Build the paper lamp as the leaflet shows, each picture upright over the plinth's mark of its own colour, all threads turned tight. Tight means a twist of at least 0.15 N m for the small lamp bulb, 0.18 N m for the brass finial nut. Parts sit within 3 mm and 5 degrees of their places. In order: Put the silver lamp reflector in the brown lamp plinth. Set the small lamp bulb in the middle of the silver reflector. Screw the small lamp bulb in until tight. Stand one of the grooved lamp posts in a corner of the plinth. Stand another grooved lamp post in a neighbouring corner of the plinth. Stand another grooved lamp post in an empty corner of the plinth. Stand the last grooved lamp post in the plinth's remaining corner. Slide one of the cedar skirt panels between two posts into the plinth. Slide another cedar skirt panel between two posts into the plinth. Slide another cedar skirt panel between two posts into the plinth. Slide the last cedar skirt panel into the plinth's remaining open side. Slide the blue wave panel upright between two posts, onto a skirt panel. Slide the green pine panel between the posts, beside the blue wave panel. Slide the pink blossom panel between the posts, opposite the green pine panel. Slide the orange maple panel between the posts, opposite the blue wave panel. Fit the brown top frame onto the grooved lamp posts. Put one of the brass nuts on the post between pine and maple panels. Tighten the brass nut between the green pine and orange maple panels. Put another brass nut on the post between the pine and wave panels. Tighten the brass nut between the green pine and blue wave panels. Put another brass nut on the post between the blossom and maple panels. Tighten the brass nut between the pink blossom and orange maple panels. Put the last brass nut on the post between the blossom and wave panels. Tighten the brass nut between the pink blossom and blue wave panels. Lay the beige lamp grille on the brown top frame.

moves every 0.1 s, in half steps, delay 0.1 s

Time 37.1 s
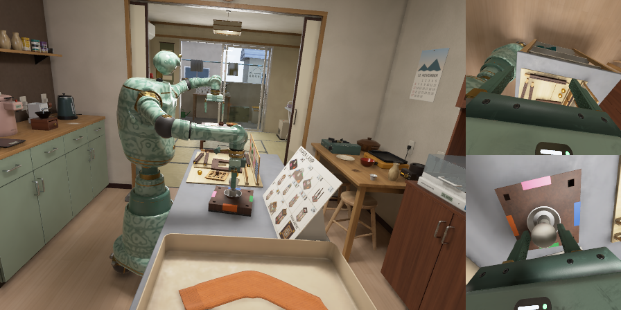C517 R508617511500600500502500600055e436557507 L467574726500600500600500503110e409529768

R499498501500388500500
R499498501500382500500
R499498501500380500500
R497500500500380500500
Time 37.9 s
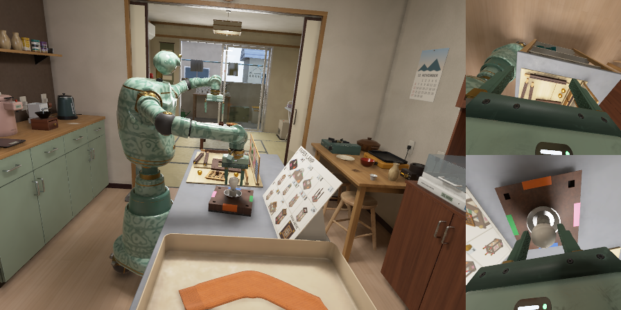C517 R507617511500600500400500494055e436554506 L467573726500600500600500503110e409529768

R499498499499380499500
R499498499500380500500
R499500499500382500500
R499500501500382500500
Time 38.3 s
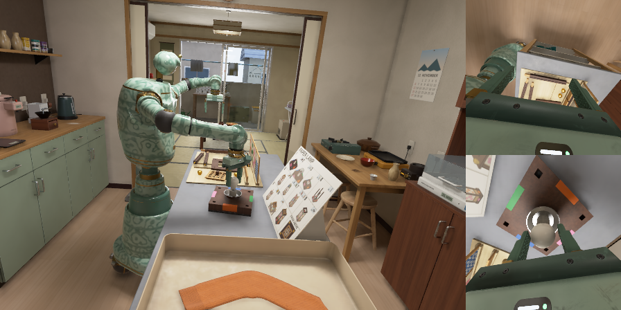C517 R507617511500600500440500420055e436551506 L467573726500600500600500503110e409529768

R500500500500382500500
R499498499499382499500
R499498499499382499500
R499498499500382500500
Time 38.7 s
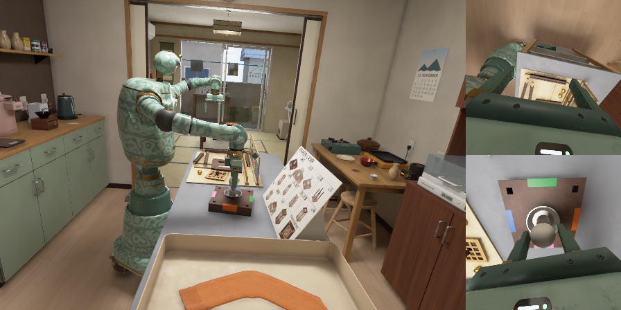C517 R507617511500600500521500402055e436550506 L467574726500600500600500503110e409529768

R500500500500382500500
R500500500500380500500
R500498500499380501500
R500498500499390501483
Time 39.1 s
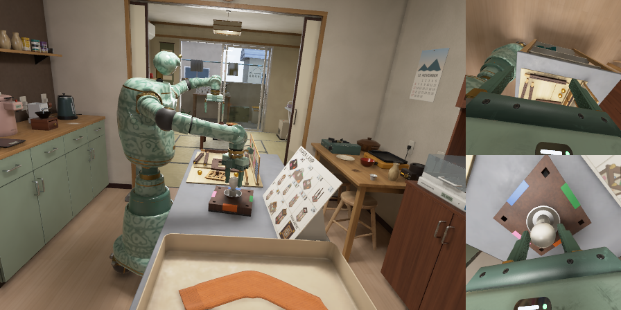C517 R507617511500600500588500452055e436549506 L467574726500600500600500503110e409529768

R500500500500430500500
hold
R500500500500496500500
R499500499500508500492
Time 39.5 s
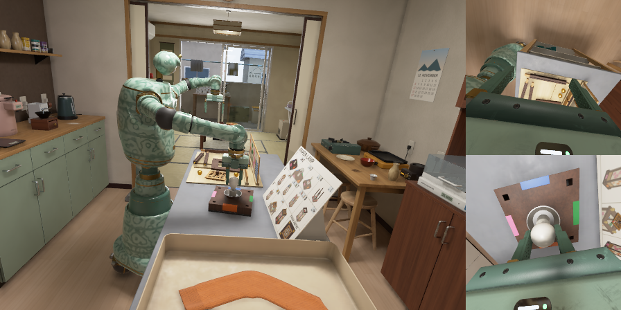C517 R507617511500600499600500492043e437548506 L467573726500600500600500503110e409529768

R499500499500548500500
R499500499500592500500
R500500500500616500500
R500500500500618500500e501498501
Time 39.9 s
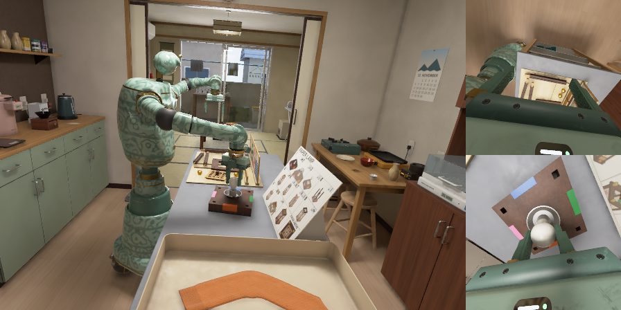C517 R507617511500600499587500450043e437549506 L467574726500600500600500503110e409529768

R500500500501618499500
R500500500500618500500
R500500500500618500500
R500500500500620500500
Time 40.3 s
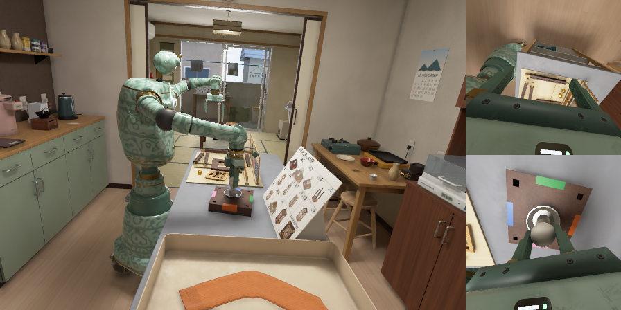C517 R507617511499600500520500402043e437549506 L467574726500600500600500503110e409529768

R500500500500618500500
R500500500501618499500
R500500500501620499500
R501500499500618500500
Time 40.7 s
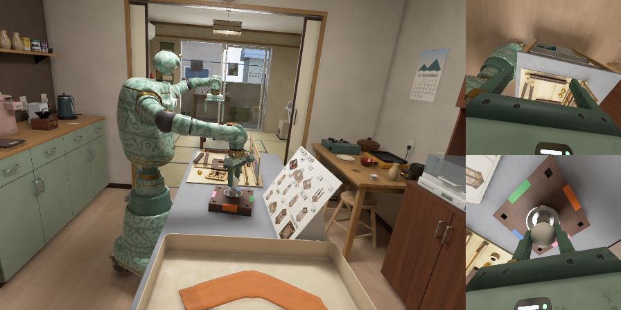C517 R507617512500600500439500421043e436551506 L467574726500600500600500503110e409529768

R501500499501618499500
R501500499501620499500
R501500499500620500500
R501500499499620499500
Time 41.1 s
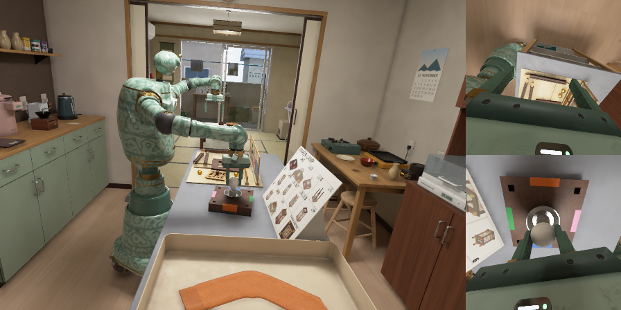C517 R507617512500600500400500494043e436553506 L467574726500600500600500503110e409529768

R501500499500618497500
R500500497501618499500
R500500497501618499500
R500502497500620500500e497502500
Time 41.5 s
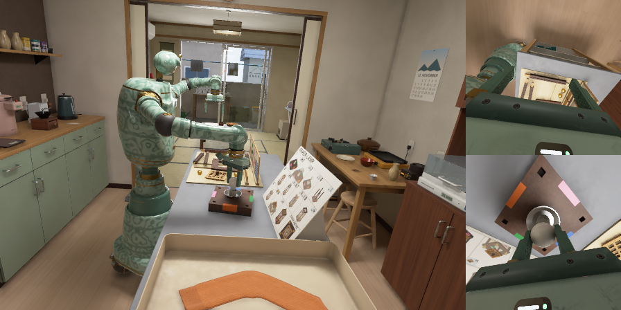C517 R508617512500600500431500572043e436555506 L467574726500600500600500503110e409529768

R500502497500618500500
R499502499500612500500
R499500499500570500500
R499500499500528500500
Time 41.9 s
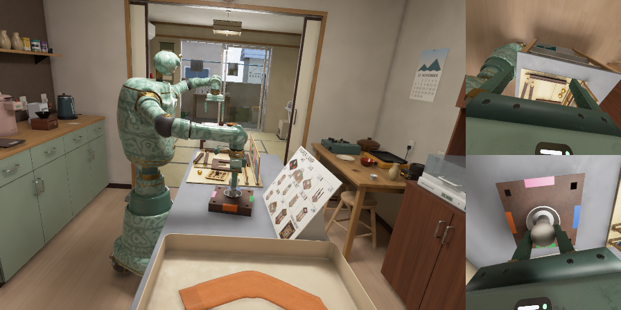C517 R508617511500600500504500600043e436556506 L467574726500600500600500503110e409529768

hold
hold
R499500499500498500512
hold
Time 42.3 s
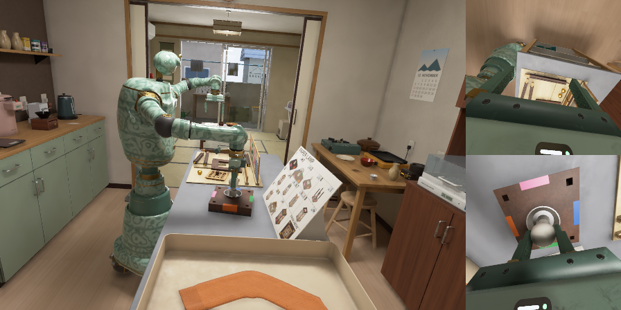C517 R508617511500600500509500600044e436556506 L467574726500600500600500503110e409529768

hold
hold
R499500501500492500500
R500500503500452500500
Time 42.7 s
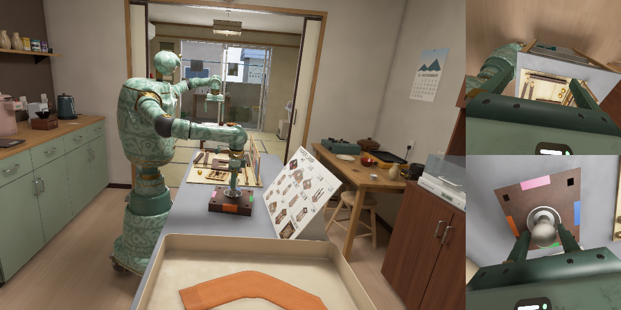C517 R508617511500600500508500600055e436556506 L467573726500600500600500503110e409529768

R500498503500410500500
R500498500500388500500
R500498500500384500500
R499500501499382499500
